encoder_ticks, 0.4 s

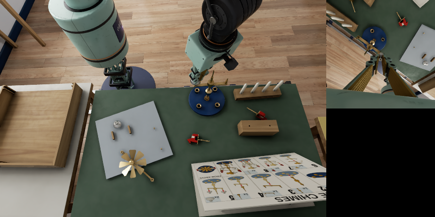R joints 41 39 112 5 40 12, 528 -405 1017, -11 17 -98, -84 -54 0, 12. Torso joints 239. Camera 466 -801 1602, -10 41 -91, 99 3 -10
2513,2495,3327,2108,2501,2182,12,239

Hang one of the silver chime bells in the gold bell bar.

2513,2501,3330,2107,2489,2182,0,239
